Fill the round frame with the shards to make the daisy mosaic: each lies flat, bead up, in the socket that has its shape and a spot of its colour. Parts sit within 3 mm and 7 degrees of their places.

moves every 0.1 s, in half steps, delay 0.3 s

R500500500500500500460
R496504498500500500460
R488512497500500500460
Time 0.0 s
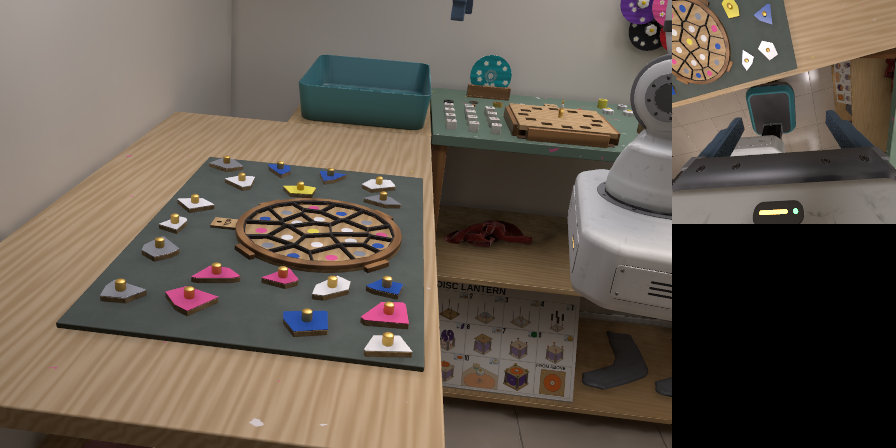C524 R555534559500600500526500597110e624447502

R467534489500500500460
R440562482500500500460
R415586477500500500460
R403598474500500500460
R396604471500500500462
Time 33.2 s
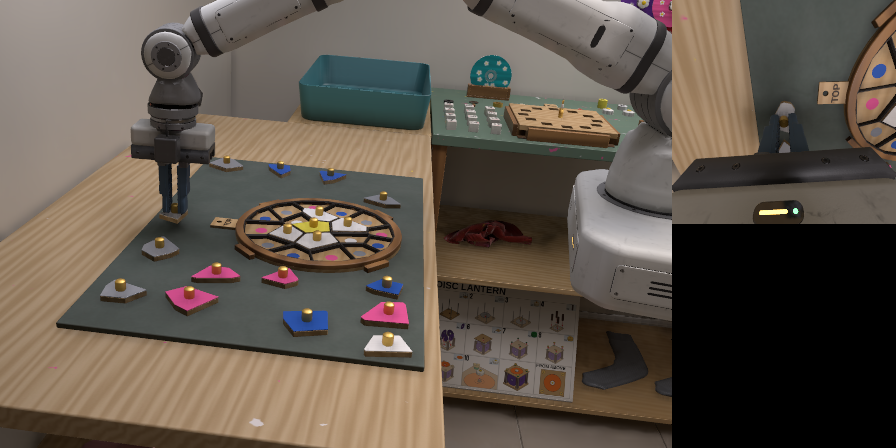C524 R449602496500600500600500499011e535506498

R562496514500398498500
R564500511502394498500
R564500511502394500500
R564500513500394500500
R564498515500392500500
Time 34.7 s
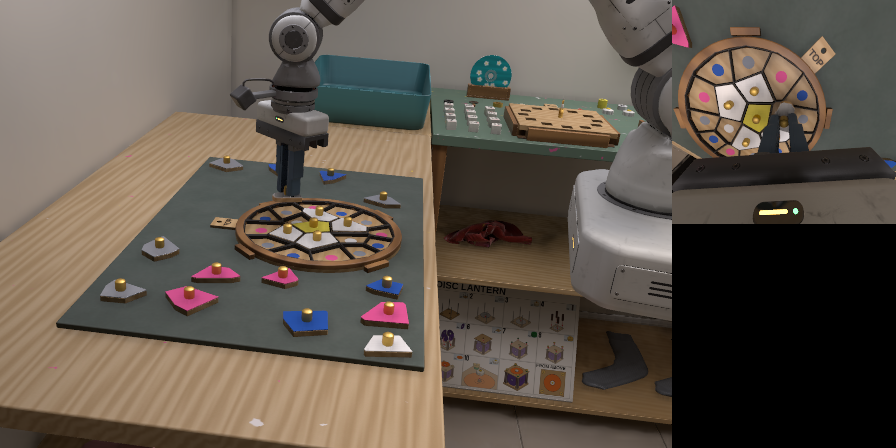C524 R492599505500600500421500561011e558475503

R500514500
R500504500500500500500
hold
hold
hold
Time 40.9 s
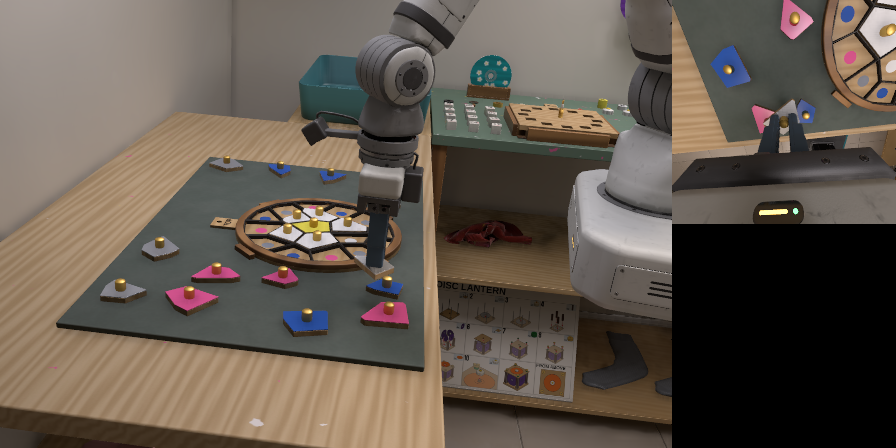C524 R520597452500600500533500594011e574465478

R489498586500608500500
R489500586502608500500
R487500584502608500500
R488506578500602500500
R491512569500590500500
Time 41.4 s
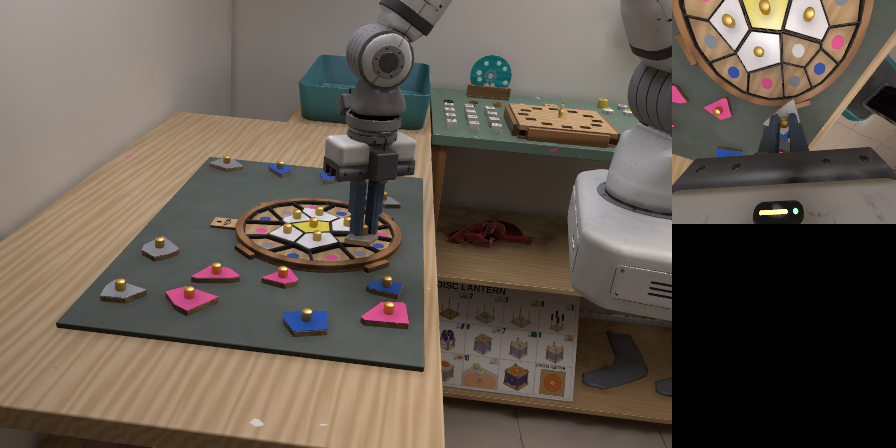C524 R517597474500600499596500527011e572464489

R493524549500562500500
R495532529502536500500
R499532510
R500524502
R500512500500500502500
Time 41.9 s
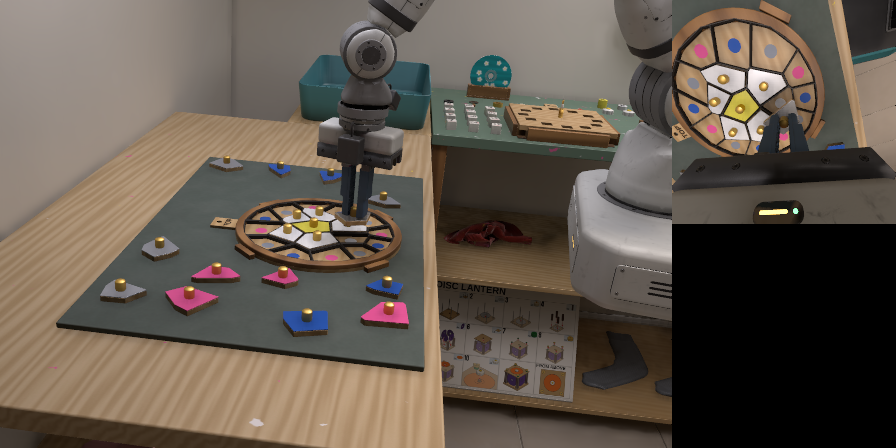C524 R515600491500600499589500455011e568466496

R500504500
hold
hold
R500502500500500498500
R502504500500500496500
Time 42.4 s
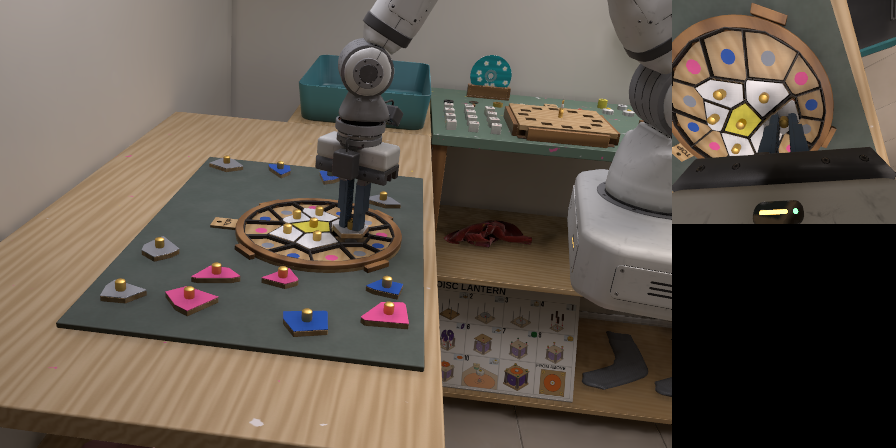C524 R515605492500600500587500451011e566468496

R500508500
R500510500
R500512500
R502512500500500500513
hold
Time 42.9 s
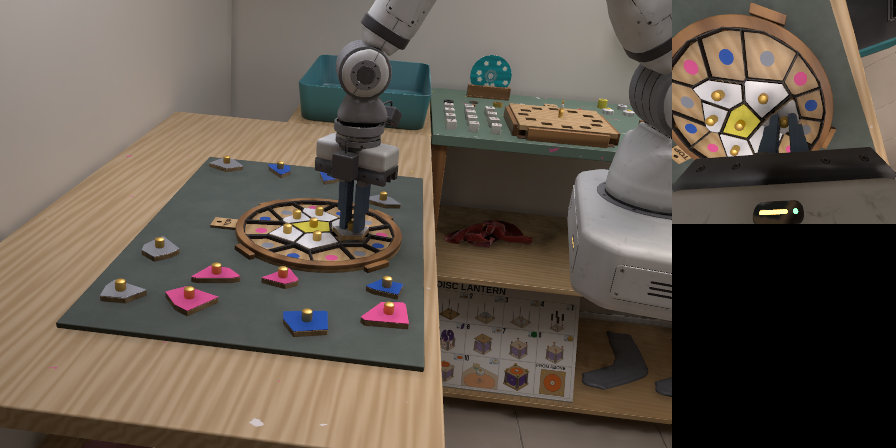C524 R515606492501600500587499451011e564469496

hold
R500500500
hold
hold
R500498500
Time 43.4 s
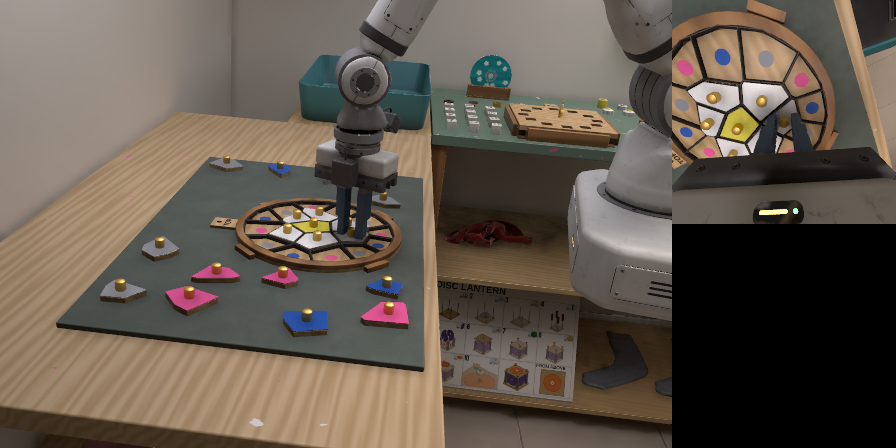C524 R515608492501600500587499451024e563470495

R500488500
R500476498
R503462492
R508458479500500500508
R517468450
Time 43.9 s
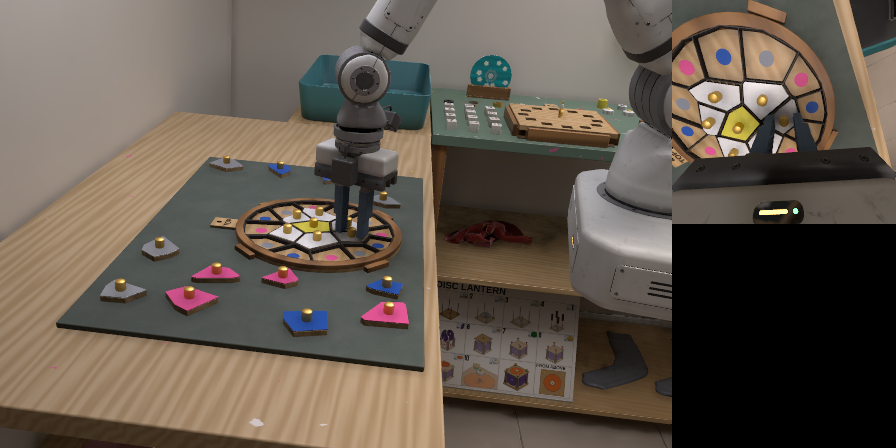C524 R515605492501600500587499451024e565469496

R526484421
R533494396500500502500
R537498388
R537502392
R530508406
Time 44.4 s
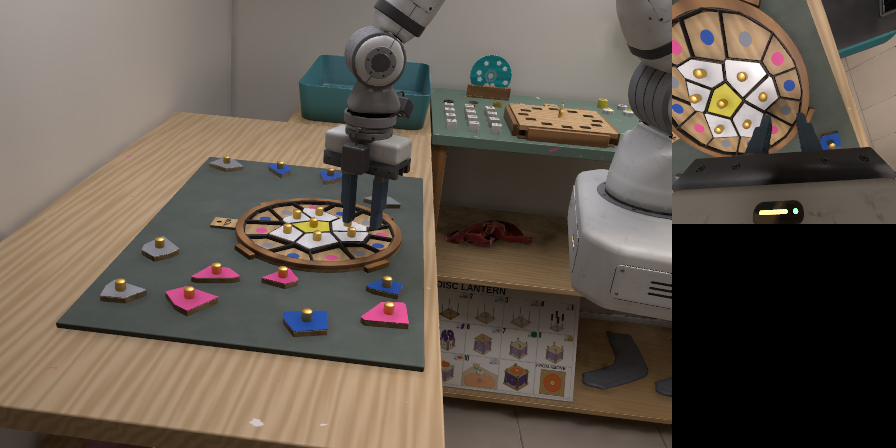C524 R519599477501600500587500451032e572464488

R521516435
R512520463
R505520485
R502516496
R500510500
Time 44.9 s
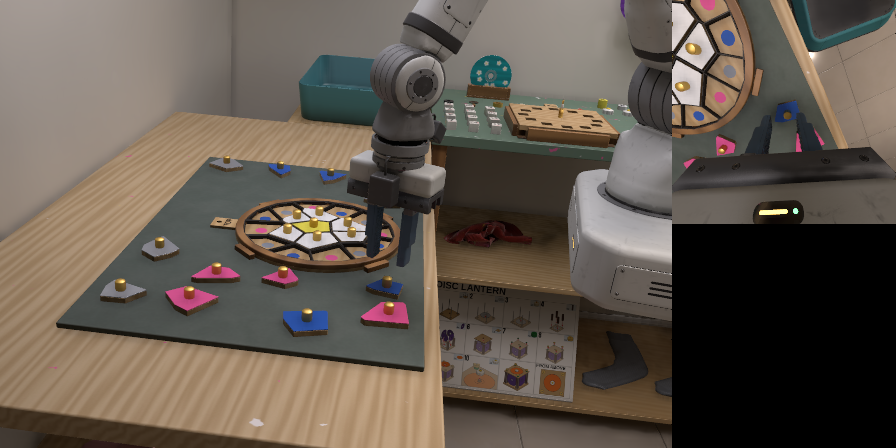C524 R526602457500600501587500451032e574466477

hold
hold
hold
R498510500
R498520500
R498526500
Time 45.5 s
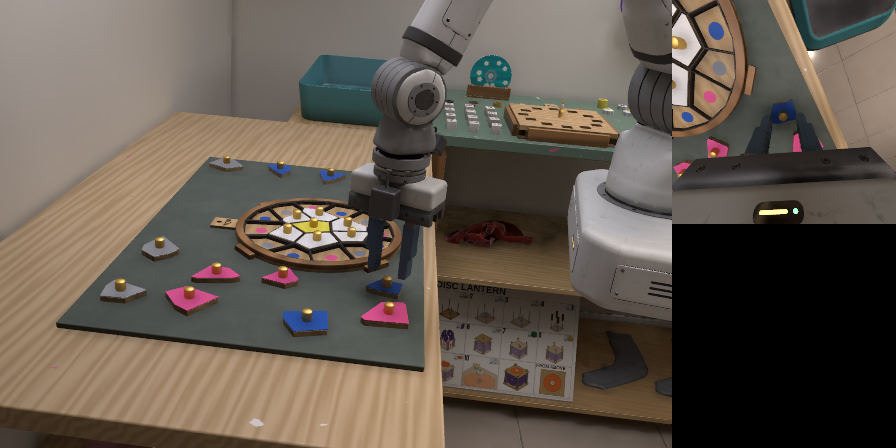C524 R526604456500600500587500451032e572467476

R500520500500500500468
R500510500
hold
hold
hold
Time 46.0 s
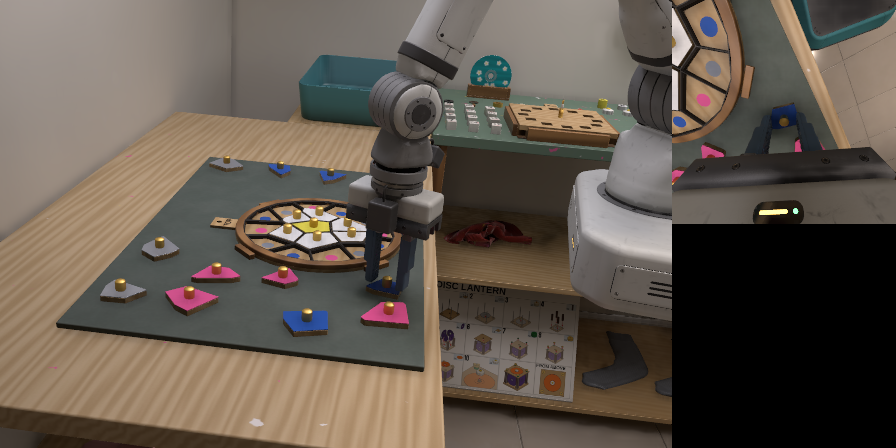C524 R526609456500600500587500451027e569470475

hold
R500498500
R500484500
R500466502500498500500
R501450508500492500500
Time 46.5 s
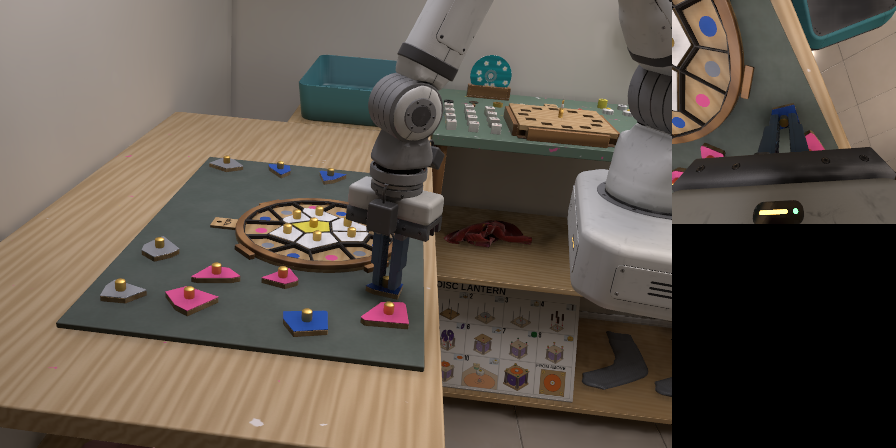C524 R526609456500600500587500451011e569470475

R500444516500480500500
R500456534500452500500
R500476554500424500500
R497492571500404500500
R496498577500394500500
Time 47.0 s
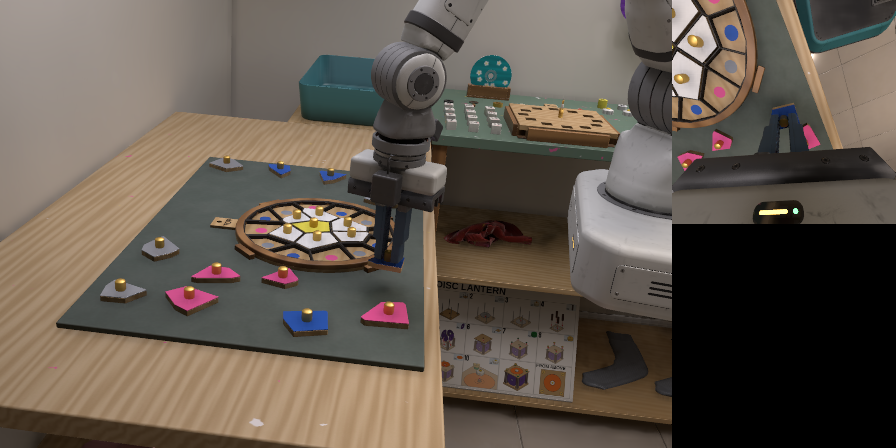C524 R526598460500600500594500466011e576463480

R496500581502388500500
R498500581502388500500
R496504575500394500500
R497512567500406500500
R499524546502434500500
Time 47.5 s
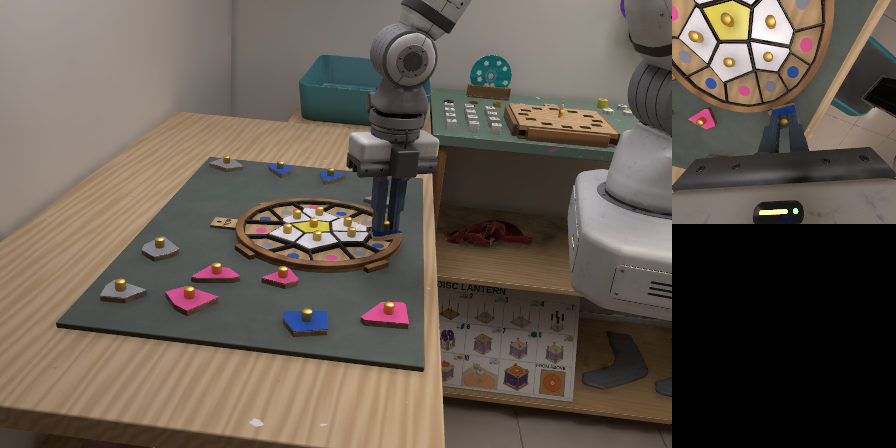C524 R525597479500600500584500554011e577461490

R500532524502462500500
R501532508500484500500
R498526502
R500514500
R500504500
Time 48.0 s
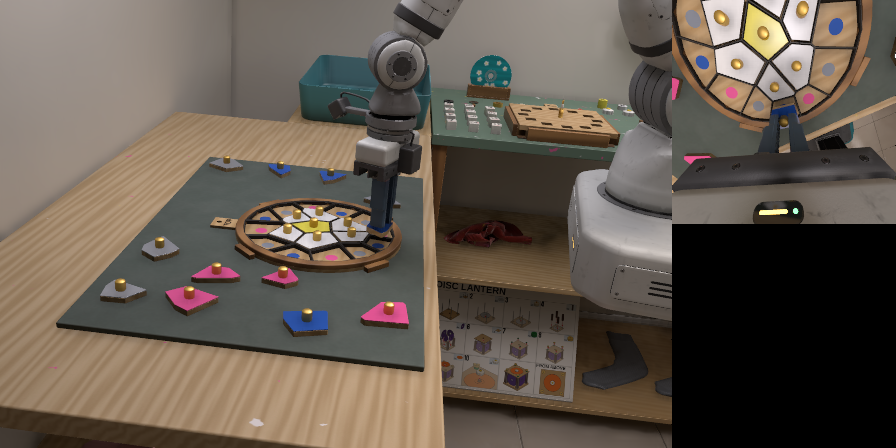C524 R525603489500600500548500588011e572464494

hold
hold
R500504500
R500510500502500500500
R500514500
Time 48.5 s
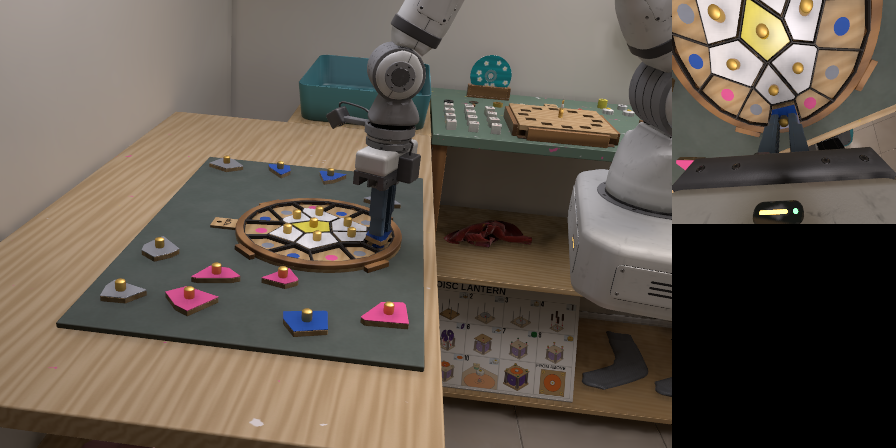C524 R525605489500600500547500588011e570465494

R500514500500498500513
R502510500
hold
hold
R500498500
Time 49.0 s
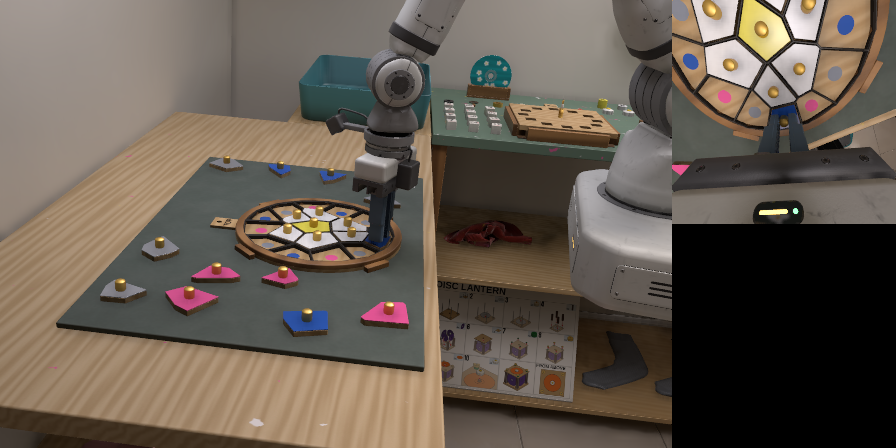C524 R525607489500600500547500588015e568466494

R500488500
R498476498
R493462493500498500500
R480460482500492500508
R453468457500480500500
